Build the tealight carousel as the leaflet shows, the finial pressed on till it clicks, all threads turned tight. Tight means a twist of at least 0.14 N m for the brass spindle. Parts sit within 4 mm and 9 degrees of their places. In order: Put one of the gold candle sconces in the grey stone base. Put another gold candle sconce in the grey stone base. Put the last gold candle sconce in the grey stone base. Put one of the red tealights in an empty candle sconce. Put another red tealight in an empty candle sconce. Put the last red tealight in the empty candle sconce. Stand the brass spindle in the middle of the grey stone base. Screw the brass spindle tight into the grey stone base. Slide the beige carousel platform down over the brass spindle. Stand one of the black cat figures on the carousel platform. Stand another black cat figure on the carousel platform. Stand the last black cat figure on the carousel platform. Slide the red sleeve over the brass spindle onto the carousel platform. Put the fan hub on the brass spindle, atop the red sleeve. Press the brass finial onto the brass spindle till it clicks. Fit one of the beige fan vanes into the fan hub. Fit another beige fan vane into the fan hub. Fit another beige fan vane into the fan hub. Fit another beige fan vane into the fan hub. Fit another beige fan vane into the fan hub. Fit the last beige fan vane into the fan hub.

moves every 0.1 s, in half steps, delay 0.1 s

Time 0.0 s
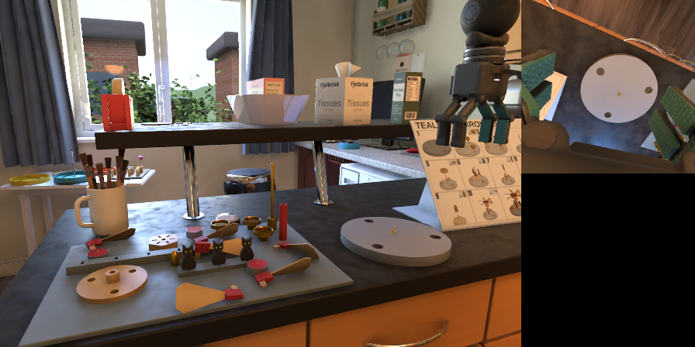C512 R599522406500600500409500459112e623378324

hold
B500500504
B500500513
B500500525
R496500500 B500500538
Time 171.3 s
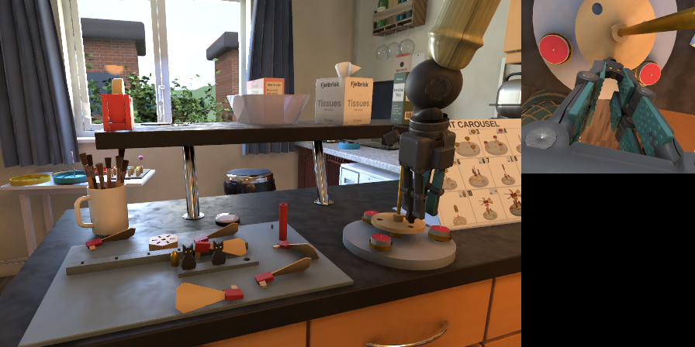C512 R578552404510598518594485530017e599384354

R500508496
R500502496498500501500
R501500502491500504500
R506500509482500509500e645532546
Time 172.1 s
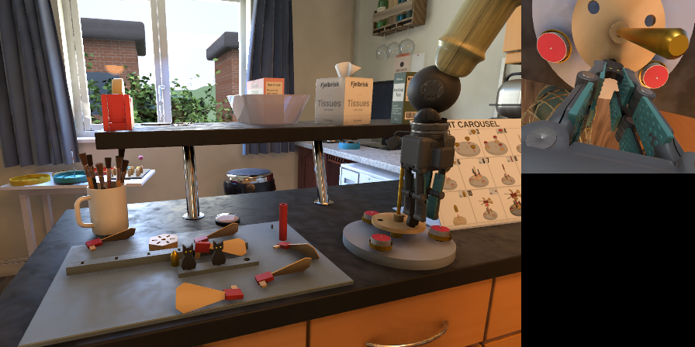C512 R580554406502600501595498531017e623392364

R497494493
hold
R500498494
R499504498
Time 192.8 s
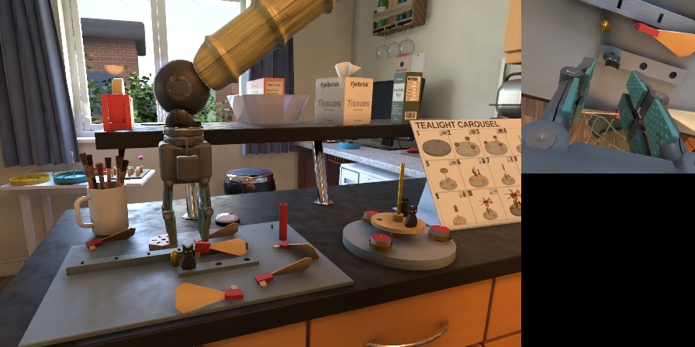C512 R468555381501600500595500531040e567429387

hold
hold
hold
hold
R500500500
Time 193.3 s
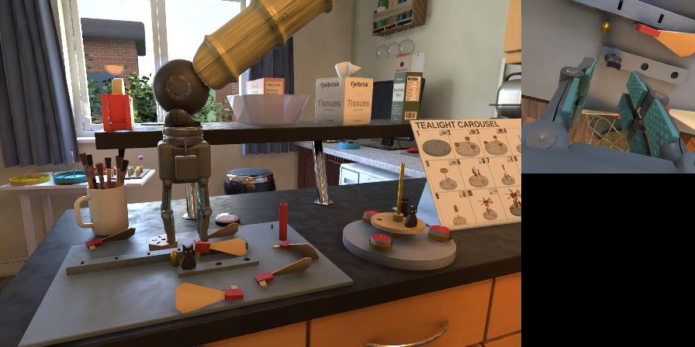C512 R467555381500600500595500530040e567429387

R502500499
hold
R500500500
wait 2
R502514499500500500492
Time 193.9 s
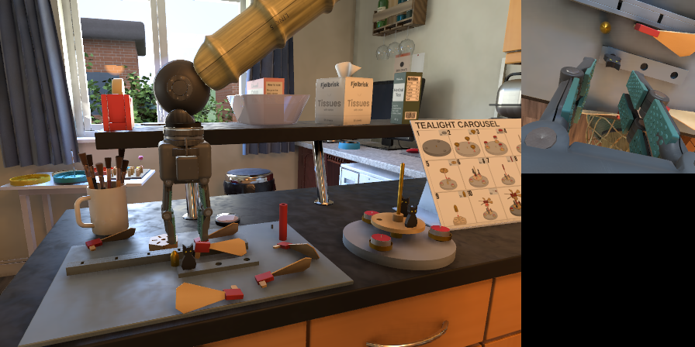C512 R468555381500600500595500531040e567429387

R502530499
R502540499
R503540501
R502532499
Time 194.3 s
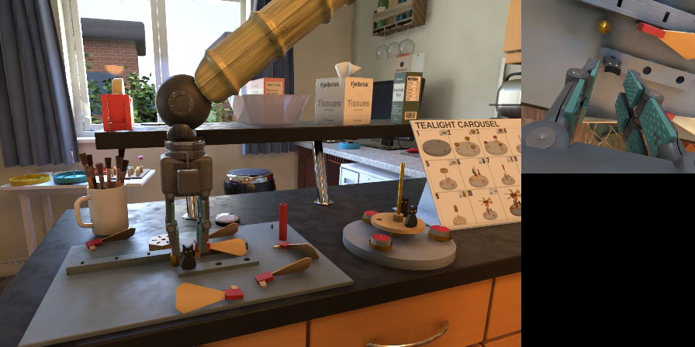C512 R468562381500600500595500531032e566432388

R500520500
R500510500
hold
R499500498
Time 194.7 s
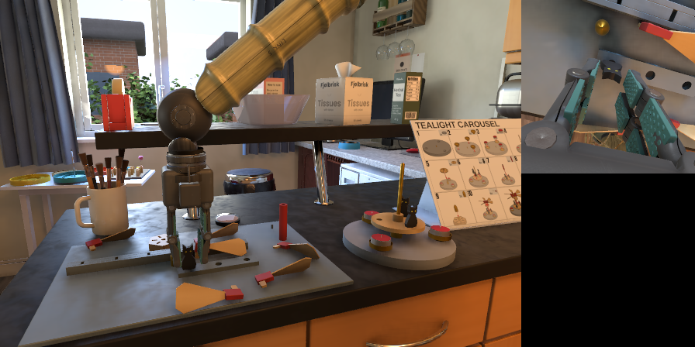C512 R468566381500600500595500530032e564434389

R499500498500500500468
hold
hold
hold
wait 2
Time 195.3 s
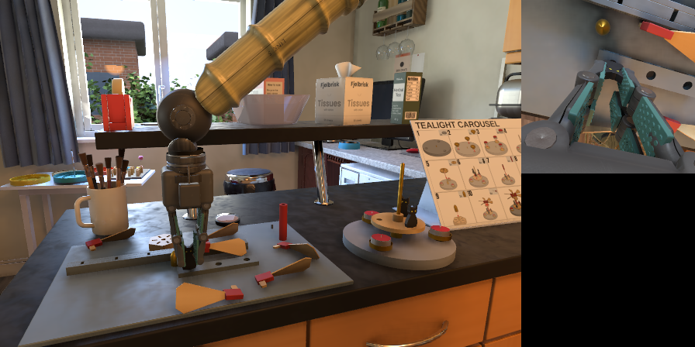C512 R468566381500600500595500530017e564434389

R500478500
R507458502500504500500
R536452514499522498500
R565458528500542496500
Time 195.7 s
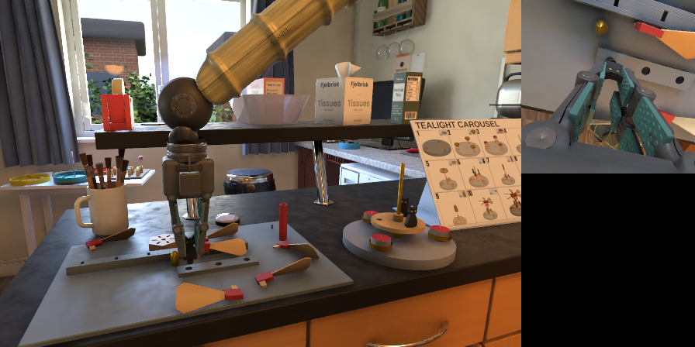C512 R469560382500600500596500527017e566432388

R590468542500560494500
R605480549498570490500
R612484551500574489500
R612486551503574490500
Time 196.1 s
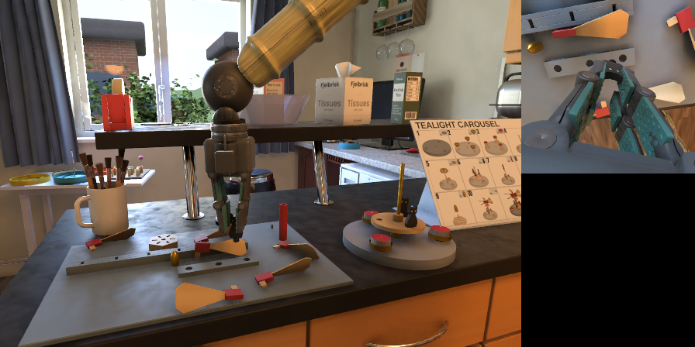C512 R490554391505600499598495481017e580422388

R611484549503576490500
R612484551504576488500
R613484552506574487500
R612486551506574489500
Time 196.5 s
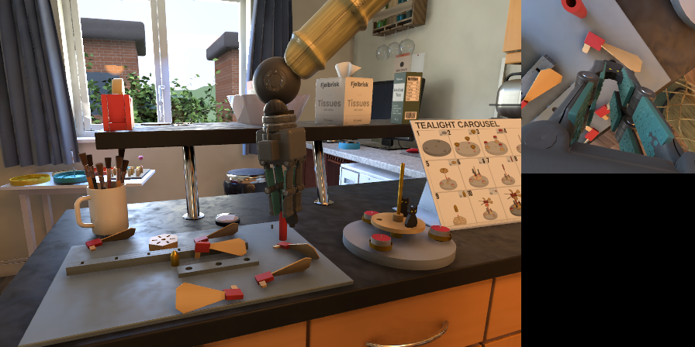C512 R514550402511599497572491431017e594413385

R612484551508576488500
R613484552510576487500
R610484551510574487500
R607486548510570487500e515466468
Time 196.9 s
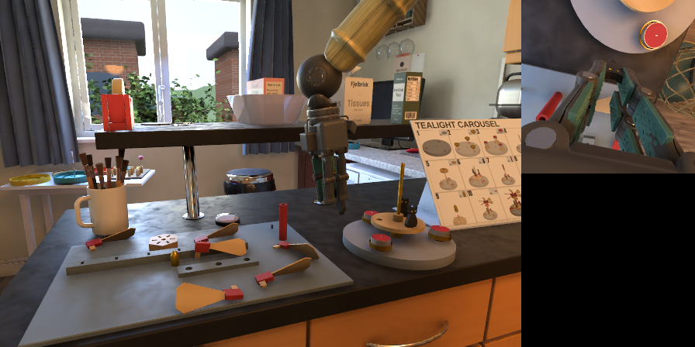C512 R539547413516599496523492403017e605405380

R594494543511562489500
R574504535511550489500
R543518522508528493500
R514528508503510497500
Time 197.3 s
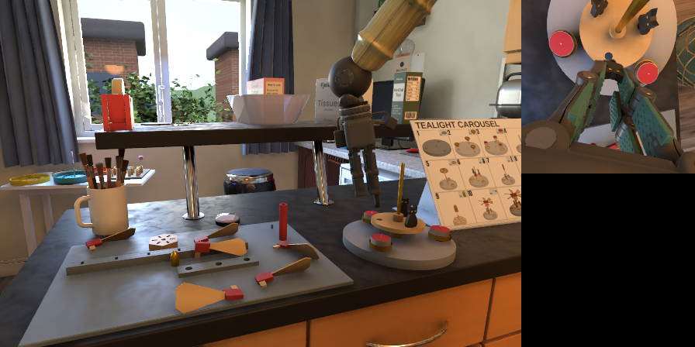C512 R557547422521598495481499402017e608400375

R503524501
R500514500
hold
hold
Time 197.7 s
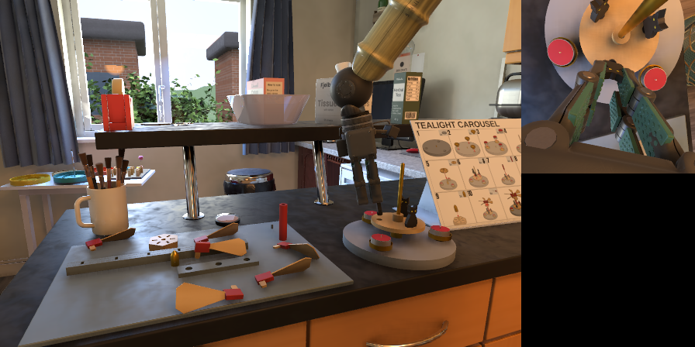C512 R558552422522597495479500402017e605402377

hold
hold
R499504498
R500508496501500502500
R500510496
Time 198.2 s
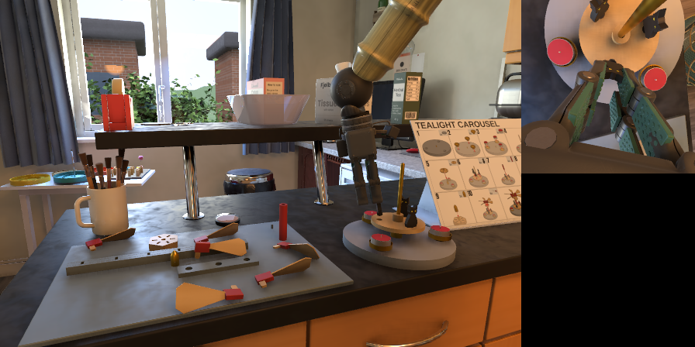C512 R558552422522597495479500402017e605402377

R499508498
R498506501
R496504501501500502500
R501500497503498512500
